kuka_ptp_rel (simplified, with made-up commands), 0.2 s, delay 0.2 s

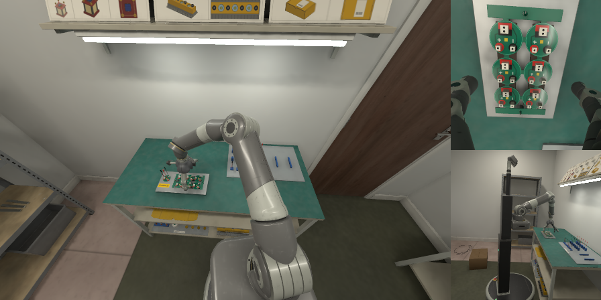R joints -4 59 41 87 -62 60 55, 597 314 84, 1 0 -100, 98 -19 1, 138, tips 0 -83 176, 30 124 157, 0 79 178, -30 124 157. Torso joints 825. Base. Head -7 46. Camera 20 147 896, 69 -9 -72, -12 -99 0

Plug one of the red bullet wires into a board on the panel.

PTP_REL {A1 1.34, A2 -0.41, A3 -0.51, A4 -0.90, A5 0.55, A6 1.03, A7 -2.13}
GRIP(112.1)
SET_thumb({thumb_x 0.0, thumb_y 2.6, thumb_z 0.2})
SET_middle({middle_x 0.0, middle_y -4.9, middle_z 0.0})
